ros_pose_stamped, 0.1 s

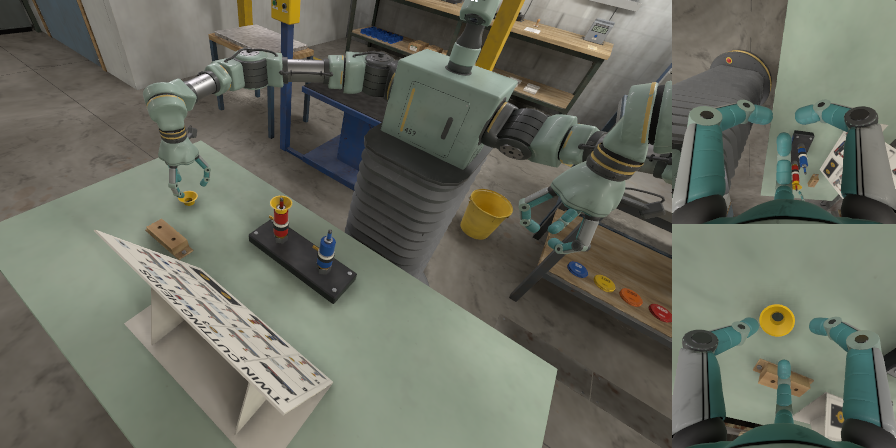R 567 -465 76, -1 0 -100, -3 100 0, 65, tips 0 -41 147, 35 21 147, -35 20 147. L 344 348 315, 0 -1 -100, 76 65 0, 29, tips 0 22 133, 19 -11 132, -20 -11 132. Base. Camera 915 238 685, -61 -35 -71, -60 79 13
right_pose: {position: {x: 0.5667, y: -0.4647, z: 0.0762}, orientation: {x: 0.014, y: -1.000, z: -0.002, w: 0.003}}
right_gripper: {position: 0.0653}
right_thumb: {thumb_x: 0.0000, thumb_y: -0.0408, thumb_z: 0.1465}
right_index: {index_x: 0.0351, index_y: 0.0206, index_z: 0.1468}
right_middle: {middle_x: -0.0349, middle_y: 0.0203, middle_z: 0.1466}
left_pose: {position: {x: 0.3443, y: 0.3482, z: 0.3150}, orientation: {x: 0.419, y: 0.908, z: -0.003, w: 0.001}}
left_gripper: {position: 0.0289}
left_thumb: {thumb_x: 0.0000, thumb_y: 0.0223, thumb_z: 0.1327}
left_index: {index_x: 0.0194, index_y: -0.0111, index_z: 0.1323}
left_middle: {middle_x: -0.0197, middle_y: -0.0113, middle_z: 0.1321}
base: {forward: 0.0000, left: 0.0000, turn_left: 0.000}

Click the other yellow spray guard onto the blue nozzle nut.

right_pose: {position: {x: 0.5693, y: -0.4732, z: 0.0535}, orientation: {x: 0.014, y: -1.000, z: 0.000, w: 0.001}}
right_gripper: {position: 0.0651}
right_thumb: {thumb_x: 0.0000, thumb_y: -0.0415, thumb_z: 0.1465}
right_index: {index_x: 0.0348, index_y: 0.0206, index_z: 0.1468}
right_middle: {middle_x: -0.0351, middle_y: 0.0210, middle_z: 0.1464}
left_pose: {position: {x: 0.3443, y: 0.3482, z: 0.3150}, orientation: {x: 0.419, y: 0.908, z: -0.003, w: 0.000}}
left_gripper: {position: 0.0287}
left_thumb: {thumb_x: 0.0000, thumb_y: 0.0222, thumb_z: 0.1327}
left_index: {index_x: 0.0195, index_y: -0.0112, index_z: 0.1323}
left_middle: {middle_x: -0.0199, middle_y: -0.0108, middle_z: 0.1322}
base: {forward: 0.0000, left: -0.0001, turn_left: 0.000}
